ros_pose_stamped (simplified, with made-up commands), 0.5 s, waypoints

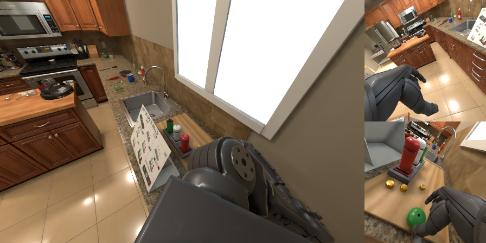R 80 -536 982, 14 16 -98, 76 -65 0, 36, tips 12 6 104, 12 72 105, 6 37 62, -8 34 55, -18 33 50. L 425 347 1253, -9 -24 -97, -94 34 0, 37, tips 12 -5 104, 13 -73 106, 5 -37 62, -9 -34 55, -18 -33 50. Base. Head -65 42. Camera 85 -75 1621, 32 -68 -66, -91 -42 0
right_pose: {position: {x: 0.0799, y: -0.5356, z: 0.9822}, orientation: {x: -0.902, y: -0.418, z: -0.097, w: 0.042}}
right_gripper: {position: 0.0362}
right_thumb: {thumb_x: 0.0125, thumb_y: 0.0058, thumb_z: 0.1043}
right_index: {index_x: 0.0122, index_y: 0.0724, index_z: 0.1053}
right_middle: {middle_x: 0.0055, middle_y: 0.0369, middle_z: 0.0620}
right_ring: {ring_x: -0.0083, ring_y: 0.0340, ring_z: 0.0554}
right_little: {little_x: -0.0180, little_y: 0.0328, little_z: 0.0501}
left_pose: {position: {x: 0.4246, y: 0.3473, z: 1.2532}, orientation: {x: 0.570, y: -0.812, z: 0.074, w: 0.107}}
left_gripper: {position: 0.0367}
left_thumb: {thumb_x: 0.0123, thumb_y: -0.0053, thumb_z: 0.1045}
left_index: {index_x: 0.0129, index_y: -0.0725, index_z: 0.1056}
left_middle: {middle_x: 0.0055, middle_y: -0.0367, middle_z: 0.0624}
left_ring: {ring_x: -0.0087, ring_y: -0.0339, ring_z: 0.0555}
left_little: {little_x: -0.0182, little_y: -0.0330, little_z: 0.0501}
base: {forward: 0.0000, left: 0.0000, turn_left: 0.000}
head: {pan: -1.134, tilt: 0.727}

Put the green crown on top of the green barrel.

right_pose: {position: {x: 0.0815, y: -0.5363, z: 0.9447}, orientation: {x: -0.902, y: -0.419, z: -0.093, w: 0.042}}
right_gripper: {position: 0.0365}
right_thumb: {thumb_x: 0.0124, thumb_y: 0.0051, thumb_z: 0.1043}
right_middle: {middle_x: 0.0055, middle_y: 0.0370, middle_z: 0.0619}
right_ring: {ring_x: -0.0084, ring_y: 0.0341, ring_z: 0.0548}
right_little: {little_x: -0.0178, little_y: 0.0328, little_z: 0.0503}
left_pose: {position: {x: 0.4247, y: 0.3471, z: 1.2532}, orientation: {x: 0.570, y: -0.812, z: 0.073, w: 0.106}}
left_gripper: {position: 0.0368}
left_thumb: {thumb_x: 0.0122, thumb_y: -0.0046, thumb_z: 0.1045}
left_index: {index_x: 0.0129, index_y: -0.0732, index_z: 0.1056}
left_middle: {middle_x: 0.0047, middle_y: -0.0362, middle_z: 0.0622}
left_ring: {ring_x: -0.0087, ring_y: -0.0340, ring_z: 0.0556}
left_little: {little_x: -0.0180, little_y: -0.0331, little_z: 0.0501}
base: {forward: 0.0001, left: -0.0001, turn_left: 0.000}
